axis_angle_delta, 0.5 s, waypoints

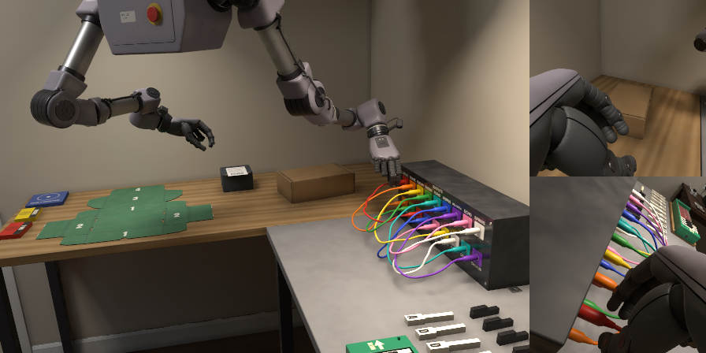R 454 -421 140, 5 -7 -100, -80 -59 0, 23, tips 15 28 124, 22 66 125, 5 66 125, -11 40 66, -27 37 59. L 258 131 253, 11 -66 -75, -97 8 -21, 22, tips 15 -28 124, 22 -65 125, 5 -66 125, -11 -40 66, -27 -38 59. Base. Camera -904 -868 596, 79 53 -29, 54 -84 -6

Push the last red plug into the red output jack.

right position: -3.0 3.7 2.6; rotation: 0.37 -0.71 0.60 13.3; gripper: 2.3; thumb: 0.0 -0.1 0.0; index: 0.0 0.0 0.0; middle: 0.0 0.0 0.0; ring: 0.0 0.0 0.0; little: 0.0 0.0 0.0
left position: 0.0 0.0 0.0; gripper: 2.2; thumb: 0.0 0.0 0.1; index: 0.0 0.0 0.0; middle: 0.0 -0.1 -0.1; ring: 0.0 0.0 0.0; little: 0.0 0.0 0.0
base: 0.0 0.0 0.0
